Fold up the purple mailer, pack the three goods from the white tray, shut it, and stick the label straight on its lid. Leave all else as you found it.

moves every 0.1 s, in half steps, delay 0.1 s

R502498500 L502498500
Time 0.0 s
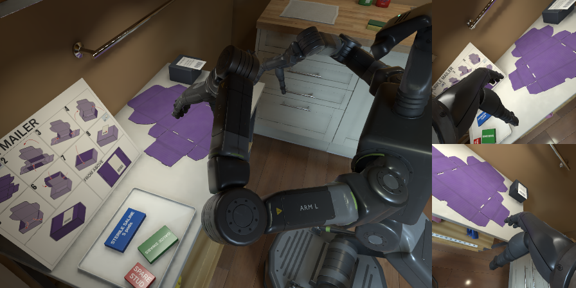C544 R551648478500600500414500552096t515488623i521606624m504606625r487607622l472604602e627628516 L492623400500600500586500448096t515512623i521394624m504394625r487393622l472396602e510609316

B501495505
B505483519
B510467537
B515455549
B516451553
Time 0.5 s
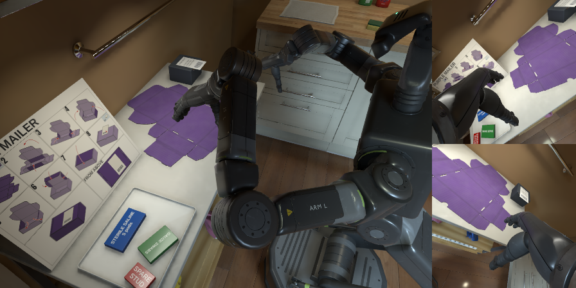C544 R545648482500600500410500544096t515488623i521606624m504606625r487607622l472604602e618628527 L493623399500600500590500456096t515512623i521394624m504394625r487393622l472396602e519609318

B515455548
B510467536
B505484518
hold
hold
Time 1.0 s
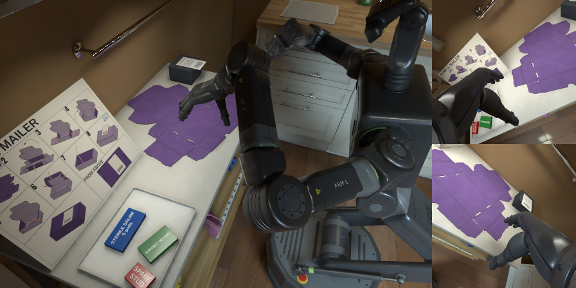C544 R538648489500600499406500534096t515488623i521606624m504606625r487607622l472604602e605628539 L495623401500600500594500466096t515512623i521394624m504394625r487393622l472396602e530609321

hold
hold
hold
hold
hold
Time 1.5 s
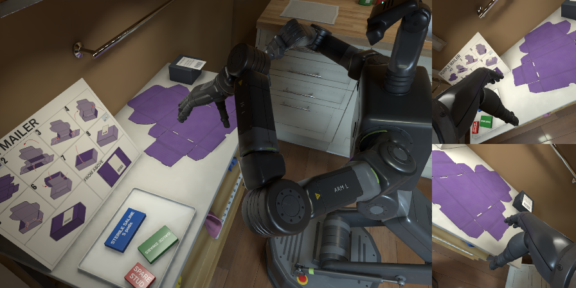C544 R538648488500600500406500534096t515488623i521606624m504606625r487607622l472604602e605628539 L495623400500600500594500466096t515512623i521394624m504394625r487393622l472396602e529609321

hold
hold
R502500498498500500500
R503504494496502498500
R505508487489502495500
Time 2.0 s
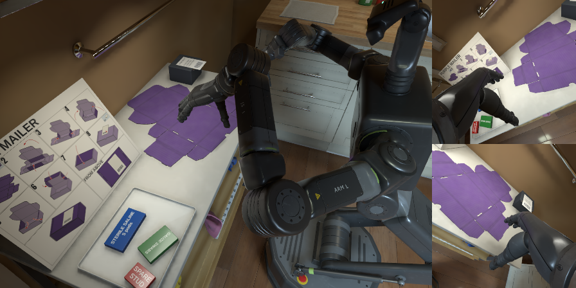C544 R538648487501600499406501534096t515488623i521606624m504606625r487607622l472604602e605628539 L495623400500600500594500466096t515512623i521394624m504394625r487393622l472396602e529609321

R508512481485502491500e500500500
R510518475481504490500e502498502
R513520471477508486500e500498500 L502498500
R517524464470510483500e500502500
R518524458466512479500e500502500
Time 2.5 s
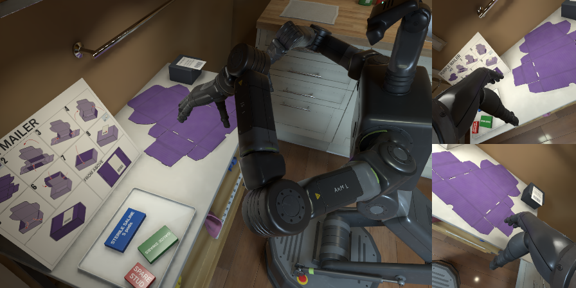C544 R541653480510598481409516537096t515488623i521606624m504606625r487607622l472604602e605628539 L495623400500600500594500466096t515512623i521394624m504394625r487393622l472396602e529609321

R521526452461514476500e500502500
R525522447457518472500e500502500
R529520443455522468500e502504502
R530514441452526464500e502504500
R530508437450530459500e502504502
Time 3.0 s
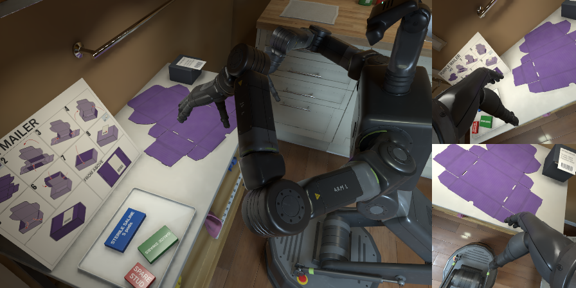C544 R546658468525583450421547539096t515488623i521606624m504606625r487607622l472604602e606629539 L495623400500600500594500466096t515512623i521394624m504394625r487393622l472396602e529609321

R530502437447534453500e502506502
R528494437445540447500e502506500
R522482438442544441500e504504502
R516472440442546437500e506504501
R507462443442548435500e506506501
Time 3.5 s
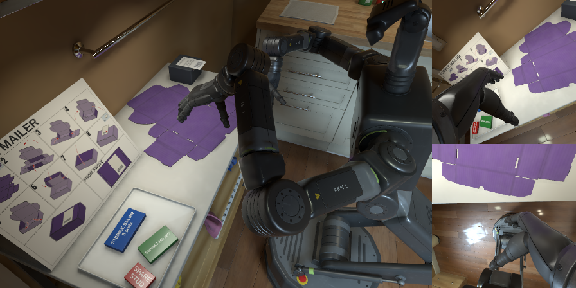C544 R553654450527533410468592524096t515488623i521606624m504606625r487607622l472604602e606630539 L495623400500600500594500466096t515512623i521394624m504394625r487393622l472396602e529609321

R493450450439550432500e508506503
R480442460437554430500e513506505
R461434476433558430500e517504506
R443428493431560432500e523504508
R427432517431564434500e527504509
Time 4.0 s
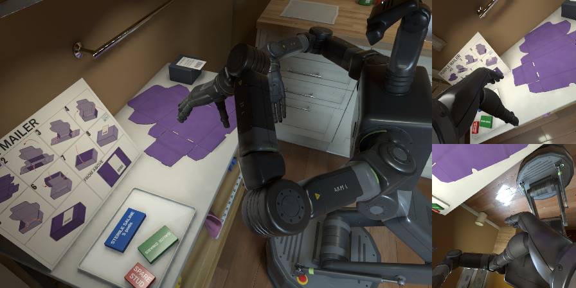C544 R546640441490481402520596479096t515488623i521606624m504606625r487607622l472604602e609630540 L495623400500600500594500466096t515512623i521394624m504394625r487393622l472396602e529609321

R411440541431570434500e531504511
R398454568431578434500e535504511
R394474593436580436500e537506510
R398496610440582435500e535502509
R409518619443580433500e527502507
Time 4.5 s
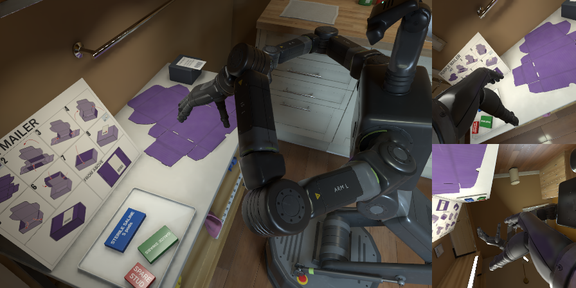C544 R518629460418463456526544414096t515488623i521606624m504606625r487607622l472604602e617631543 L495623400500600500594500466096t515512623i521394624m504394625r487393622l472396602e529609321

R421532620445576431500
R438540608447570433500
R453536593448566437500
R465530574446562441500
R473518555443558447500
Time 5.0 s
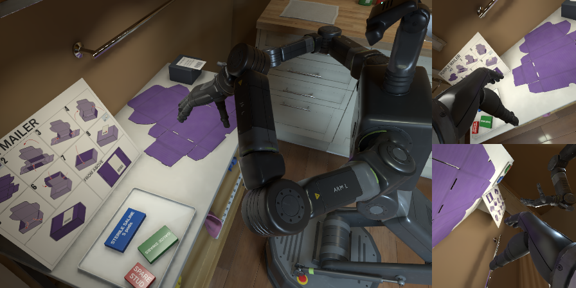C544 R503638485401506514486501401096t515488623i521606624m504606625r487607622l472604602e620631544 L495623400500600500594500466096t515512623i521394624m504394625r487393622l472396602e529609321

R479506536439556452500
R484492522438552460500
R489482511436552464500e452502484
R494484505435552468500e452498483
R502486502435552468500
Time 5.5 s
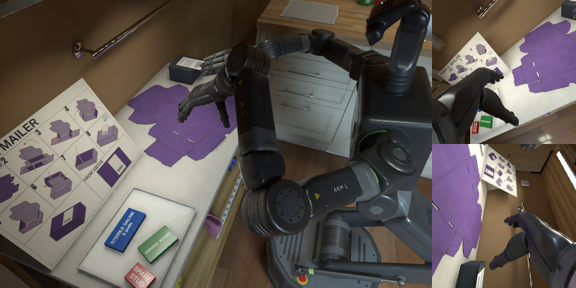C544 R499641494428558538436466431096t515488623i521606624m504606625r487607622l472604602e610633540 L495623400500600500594500466096t515512623i521394624m504394625r487393622l472396602e529609321

R508496501435554468500
R514506501439554468500
R520516500441554468500e466492485
R524524504447552467500e473486489
R529528505453552466500e477484490
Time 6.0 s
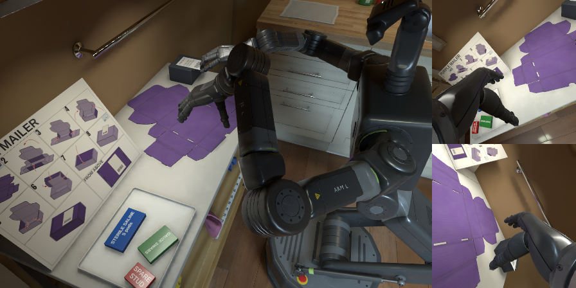C544 R504645494464590523407466486096t515488623i521606624m504606625r487607622l472604602e601631537 L495623400500600500594500466096t515512623i521394624m504394625r487393622l472396602e529609321

R533532505461550466500e479486490
R535530507467548467500e483484492
R535528507471546471500e485484493
R533526509475544474500e489484495
R531522509482540476500e489486495
